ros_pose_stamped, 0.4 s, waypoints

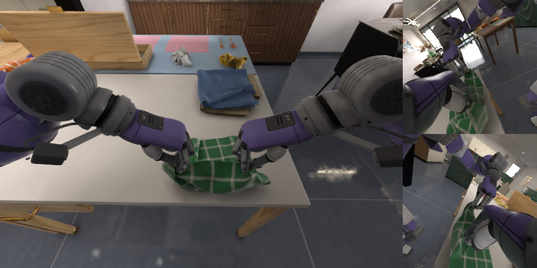R 340 -99 952, -5 10 -99, 14 99 9, 0, tips 14 42 123, 21 52 126, 2 49 124, -12 47 121. L 340 54 953, -6 -9 -99, -13 99 -8, 0, tips 13 -59 116, 22 -54 124, 3 -54 124, -13 -51 122. Base. Head 0 50. Camera 181 0 1247, 64 0 -77, 0 -100 0
right_pose: {position: {x: 0.3398, y: -0.0988, z: 0.9522}, orientation: {x: -0.070, y: -0.996, z: -0.048, w: 0.028}}
right_gripper: {position: 0.0000}
right_thumb: {thumb_x: 0.0144, thumb_y: 0.0419, thumb_z: 0.1230}
right_index: {index_x: 0.0215, index_y: 0.0522, index_z: 0.1262}
right_middle: {middle_x: 0.0025, middle_y: 0.0485, middle_z: 0.1245}
right_ring: {ring_x: -0.0124, ring_y: 0.0466, ring_z: 0.1213}
left_pose: {position: {x: 0.3398, y: 0.0544, z: 0.9525}, orientation: {x: 0.065, y: -0.996, z: 0.044, w: 0.033}}
left_gripper: {position: 0.0000}
left_thumb: {thumb_x: 0.0127, thumb_y: -0.0590, thumb_z: 0.1159}
left_index: {index_x: 0.0224, index_y: -0.0540, index_z: 0.1244}
left_middle: {middle_x: 0.0029, middle_y: -0.0544, middle_z: 0.1244}
left_ring: {ring_x: -0.0127, ring_y: -0.0509, ring_z: 0.1220}
base: {forward: 0.0000, left: 0.0000, turn_left: 0.000}
head: {pan: -0.001, tilt: 0.872}

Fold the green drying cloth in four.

right_pose: {position: {x: 0.3445, y: -0.0984, z: 0.9564}, orientation: {x: -0.074, y: -0.996, z: -0.050, w: 0.029}}
right_thumb: {thumb_x: 0.0201, thumb_y: 0.0749, thumb_z: 0.1048}
right_index: {index_x: 0.0185, index_y: 0.0262, index_z: 0.1132}
right_middle: {middle_x: 0.0048, middle_y: 0.0391, middle_z: 0.1194}
left_pose: {position: {x: 0.3443, y: 0.0543, z: 0.9567}, orientation: {x: 0.073, y: -0.996, z: 0.048, w: 0.029}}
left_thumb: {thumb_x: 0.0195, thumb_y: -0.0723, thumb_z: 0.1074}
left_index: {index_x: 0.0197, index_y: -0.0361, index_z: 0.1153}
left_middle: {middle_x: 0.0046, middle_y: -0.0460, middle_z: 0.1203}
left_ring: {ring_x: -0.0127, ring_y: -0.0508, ring_z: 0.1220}
base: {forward: 0.0000, left: 0.0002, turn_left: 0.000}
head: {pan: 0.000, tilt: 0.869}
